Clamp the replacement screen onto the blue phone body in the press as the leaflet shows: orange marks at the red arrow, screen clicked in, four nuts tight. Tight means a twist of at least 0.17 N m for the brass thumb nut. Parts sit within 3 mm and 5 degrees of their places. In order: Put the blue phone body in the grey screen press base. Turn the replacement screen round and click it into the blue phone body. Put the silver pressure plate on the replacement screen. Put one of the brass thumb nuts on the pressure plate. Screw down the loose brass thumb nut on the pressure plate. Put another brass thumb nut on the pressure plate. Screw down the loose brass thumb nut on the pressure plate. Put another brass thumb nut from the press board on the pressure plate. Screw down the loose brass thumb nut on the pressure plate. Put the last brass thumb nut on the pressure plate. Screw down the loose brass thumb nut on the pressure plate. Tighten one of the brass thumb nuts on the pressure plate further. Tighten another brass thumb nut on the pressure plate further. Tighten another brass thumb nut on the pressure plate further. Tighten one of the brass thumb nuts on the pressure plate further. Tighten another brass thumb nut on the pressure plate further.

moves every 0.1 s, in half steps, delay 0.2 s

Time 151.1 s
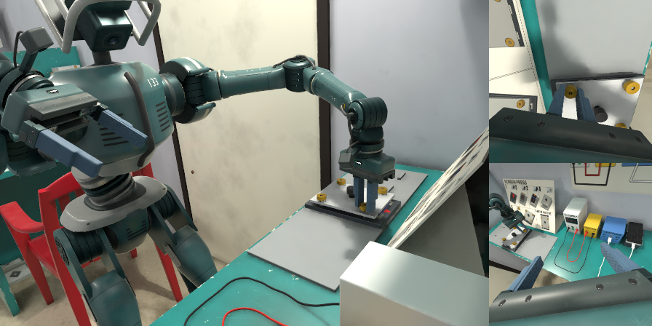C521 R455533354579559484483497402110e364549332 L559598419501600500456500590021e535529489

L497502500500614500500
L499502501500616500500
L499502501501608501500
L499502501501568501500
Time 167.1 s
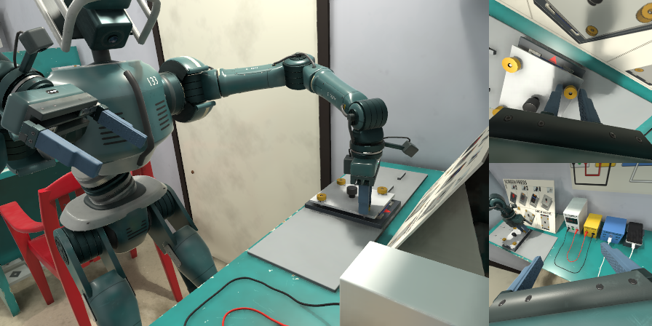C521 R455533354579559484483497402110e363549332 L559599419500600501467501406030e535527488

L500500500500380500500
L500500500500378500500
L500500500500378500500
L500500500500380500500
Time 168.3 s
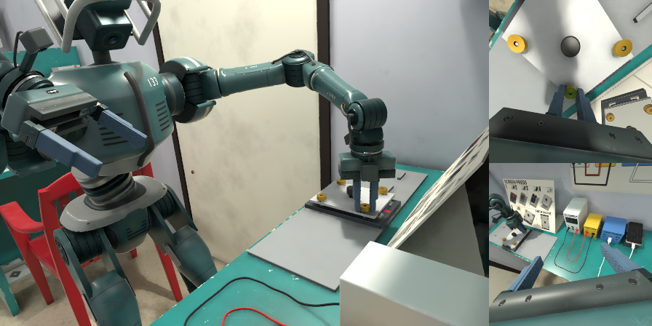C521 R455533354579559484483497402110e364549332 L559599419501600500599499487022e534525487

L500500500500602500500
L500500500500612500500
L500500500500614500500
L500500500500614500500
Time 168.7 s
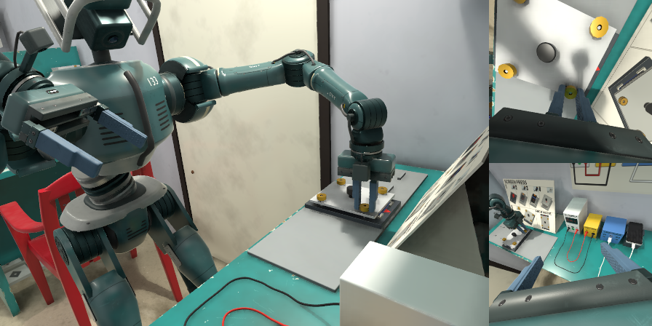C521 R455533354579559484483497402110e363549332 L559599419501600500578500437021e534525487

L500500500500614500500
L500500500500614500500
L500500500500616500500e500498497
L500500500500614500500
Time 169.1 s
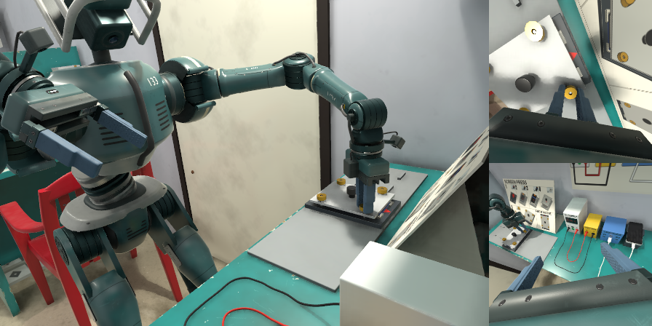C521 R455533354579559484483497402110e363549332 L559599419500600500505500400021e535526488

L500500500500614500500
L500500500500614500500
L500500500500614500500
L500500500500614500500
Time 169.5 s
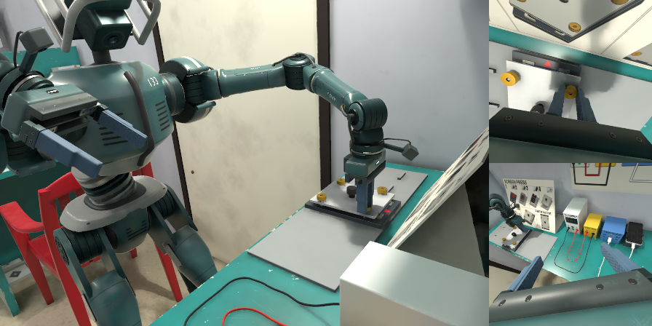C521 R455533354579559484483497402110e363549332 L559599419500600500428500430021e535527488

L500500500500614500500
L500500500500614500500e500498497
L500500500500616500500
L500500500500616500500
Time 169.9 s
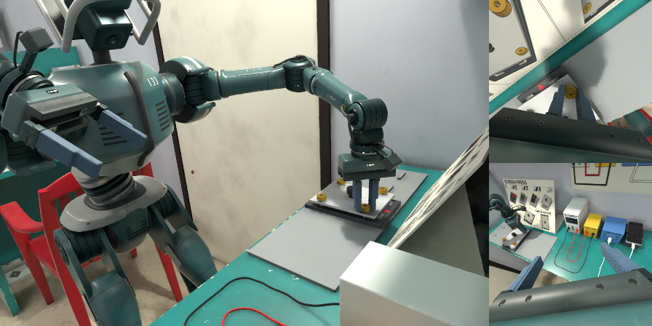C521 R455533354579559484483497402110e363549332 L559599419500600500400500507021e535528488

L500500500500614500500
L500500500500614500500
L500500500500614500500
L500500500500614500500
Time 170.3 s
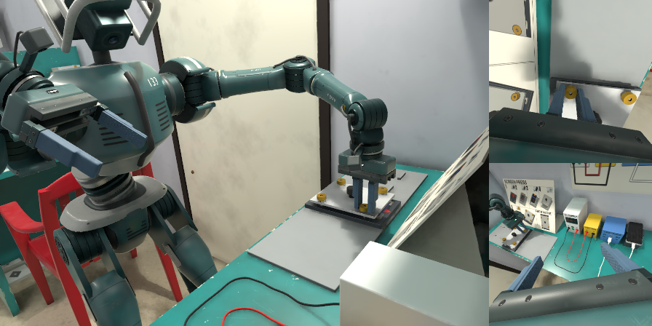C521 R455533354579559484483497402110e364549332 L559599419500600500439500580021e535529488

L500500500500614500500e500496497
L500500500500614500500
L500500500500614500500
L500500500500614500500
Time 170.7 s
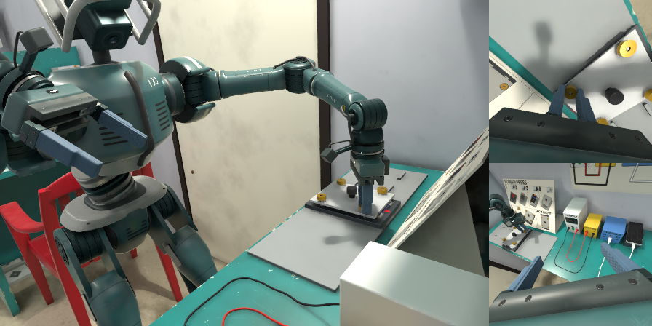C521 R455533354579559484483497402110e363549332 L559599419500600500519500598021e535529489

L500500500500590500500
L500500500500544500500
hold
hold
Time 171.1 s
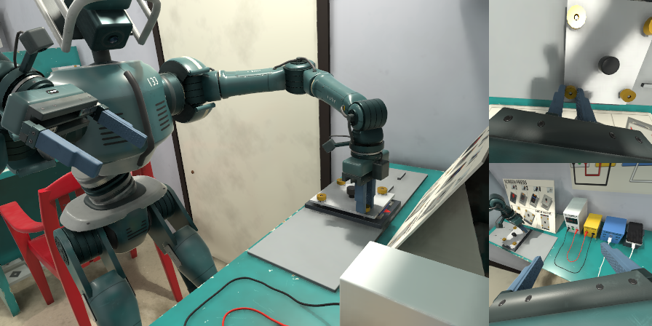C521 R455533354579559484483497402110e363549332 L559599419500600500579499562021e535530489

L500500500500500500515
L500500500500500500509
hold
hold
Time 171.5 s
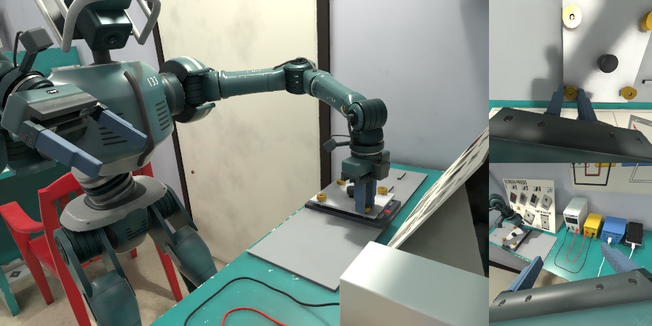C521 R455533354579559484483497402110e363549332 L559599419500600500579499561029e535530489

L500500500500492500500
L500500500500454500500
L500500500500410500500
L500500500500390500500e500492494
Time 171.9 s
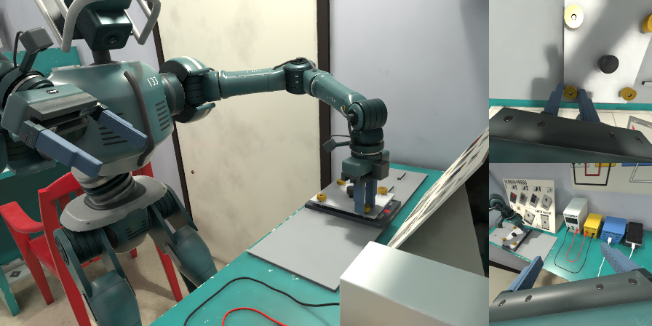C521 R455533354579559484483497402110e363549332 L559599419501600500576499566030e535530489

L500500500500386500500
L500498500500386500500
L500500500500386500500
L500500500500386500500
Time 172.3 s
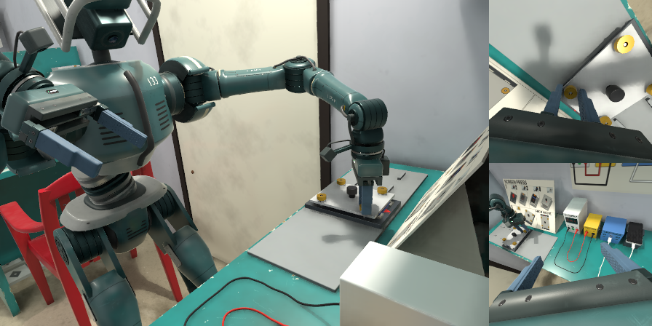C521 R455533354579559484483497402110e363549332 L559599419500600501505499600030e535529488

L500500500500386500500
L500500500499386499500e500494500
L500500500499386499500
L500498500500386500500
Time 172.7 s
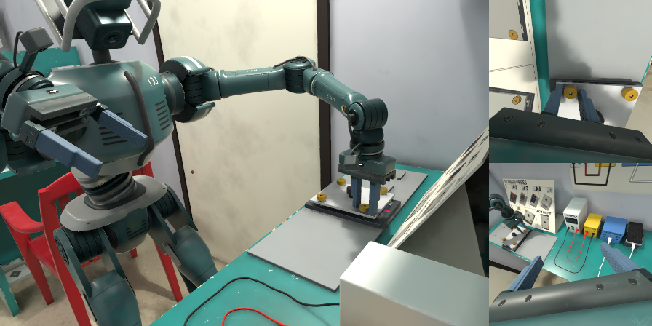C521 R455533354579559484483497402110e363549332 L559599419500600501429500570030e535529488

L500500500500386500500
L500502500500386500500e499490499
L500502500500386500500
L501498499500386500500
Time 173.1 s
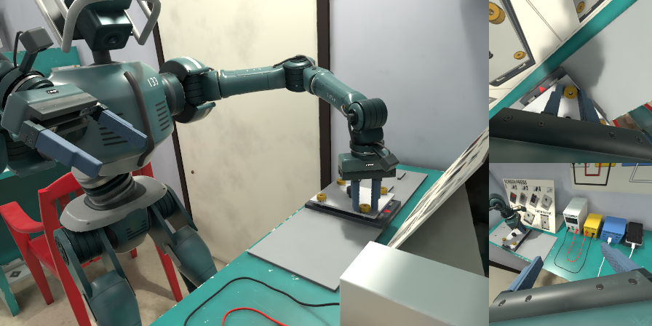C521 R455533354579559484483497402110e364549332 L559599419501600500400501493030e535528488

L499500499500386500500
L500500500500386500500
L500500500500390500500
L500500500500420500500
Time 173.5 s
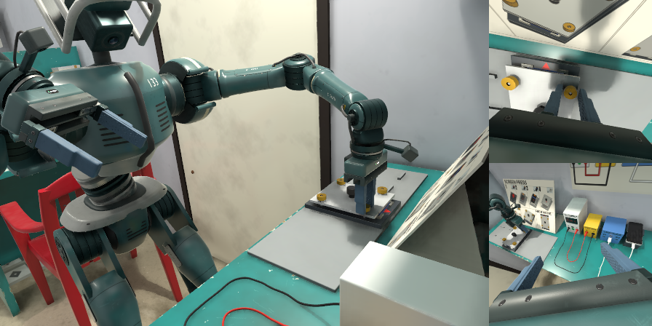C521 R455533354579559484483497402110e364549332 L559599419500600500439501421030e535527488

L500500500500454500479
L500500500500478500500
hold
hold
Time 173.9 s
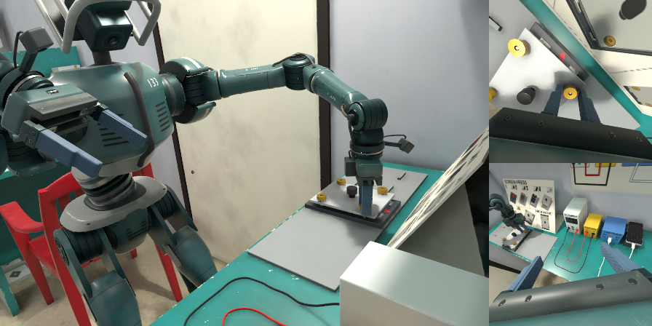C521 R455533354579559484483497402110e364549332 L559599419500600500486500401026e535527488

L500500500500510500500
L500500500500550500500
L500500500500594500500e500498500
L500500500500616500500
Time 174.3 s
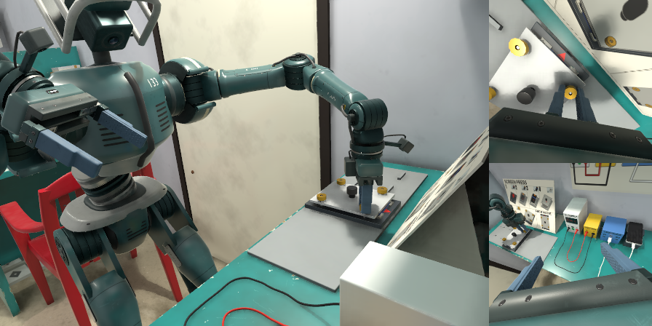C521 R455533354579559484483497402110e364549332 L559599419500600500480500402021e535527488

L500500500500620500500
L500500500500620500500
L500500500500620500500
L500500500500622500500
